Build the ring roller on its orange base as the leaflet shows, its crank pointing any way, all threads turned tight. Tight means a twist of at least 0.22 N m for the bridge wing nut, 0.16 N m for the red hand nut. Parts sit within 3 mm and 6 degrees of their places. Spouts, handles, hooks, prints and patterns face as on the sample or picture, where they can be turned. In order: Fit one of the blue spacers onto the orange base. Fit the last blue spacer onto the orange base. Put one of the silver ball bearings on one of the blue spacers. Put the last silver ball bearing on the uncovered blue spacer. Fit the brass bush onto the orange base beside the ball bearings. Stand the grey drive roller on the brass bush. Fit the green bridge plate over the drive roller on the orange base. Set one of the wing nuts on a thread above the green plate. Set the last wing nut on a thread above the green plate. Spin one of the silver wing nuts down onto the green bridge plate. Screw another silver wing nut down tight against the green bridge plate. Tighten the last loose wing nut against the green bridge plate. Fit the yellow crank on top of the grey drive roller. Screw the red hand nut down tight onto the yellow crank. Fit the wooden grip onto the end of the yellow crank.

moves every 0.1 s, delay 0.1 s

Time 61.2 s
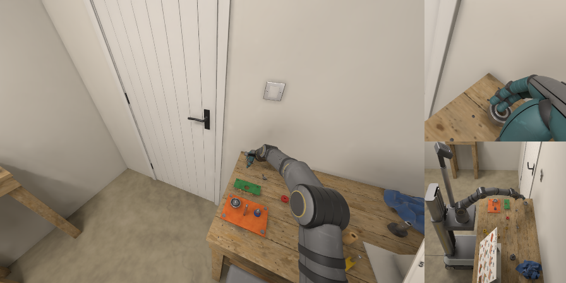C536 R554644400470595509529500596061t513503605i520575605m506576605e560575294

R528506533503527504500
R521505526503521503500
R514503518503515502500
R508501509
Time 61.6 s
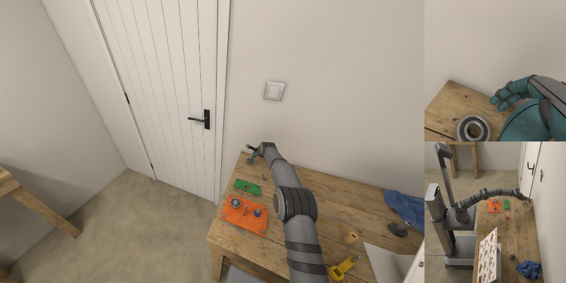C536 R563646412470593521557501582061t513503605i520575605m506576605e555586302

hold
R502500500
hold
hold
hold
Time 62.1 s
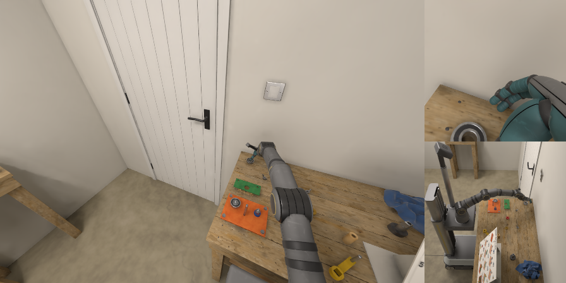C536 R564646413470593523561500579061t513503605i520575605m506576605e554590303

R496511500
R491522501t500502500i500497500m500497500
R491528501t500504500i500495500m500495500
R496523501500501500500i500495500m500495500
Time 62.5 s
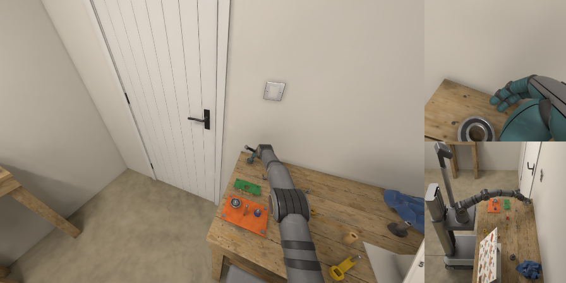C536 R562651413470593523561500579058t513504605i520574605m506575605e554591304

R500515500t500504500i500495500m500495500
Rt500504500i500495500m500495500
Rt500504500i500495500m500495500
Rt500504500i500495500
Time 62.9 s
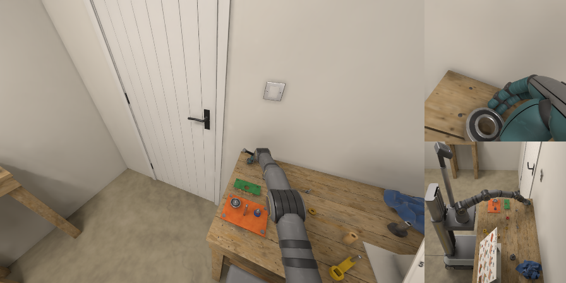C536 R562656414471593524562499579048t513508605i520567605m506570605e553594305

Rt500504500i500495500m499495500
Rt500499500i499500500m499495500
Rm499495500
Rm500495500
Rm500495500
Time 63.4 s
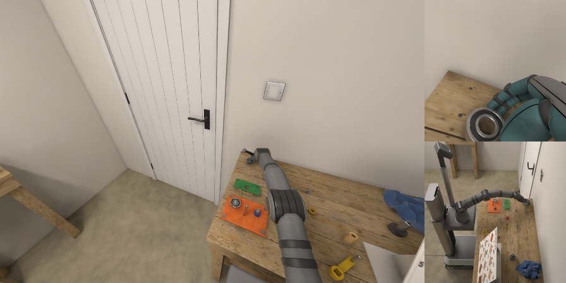C536 R562656414471593524562499579045t513508605i520566605m506566605e553594305

Rm499500500
Rt500509499i500496499m499497499
Rt501517498i500492499m499493498
Rt501521496i500490498m500490497
R500500498t501519497m500490498
R500491494499498501500t501520496i499488498m500488497
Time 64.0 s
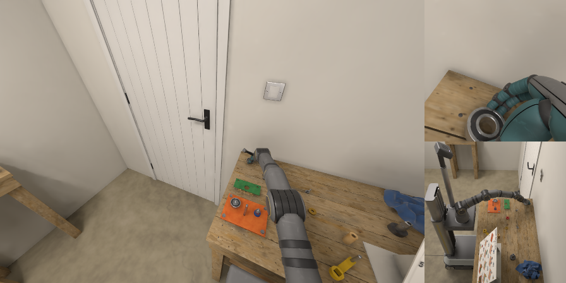C536 R562656414471593524561499579040t513511604i520564605m506565604e553594305

R499482488499495501500
R499477474500489501500t501517497i499490499m499490498
R497480460500484500500t501520497m499490498
R496484449500479500500t501522496i498490498
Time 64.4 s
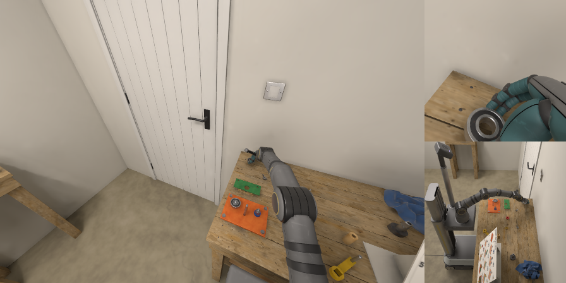C536 R561651408468593520555500584040t513510604i521563605m505564605e555586302

R494487445500477500500m500489497
R493489444500476500500
R493489445500476500500
R493489445499476500500
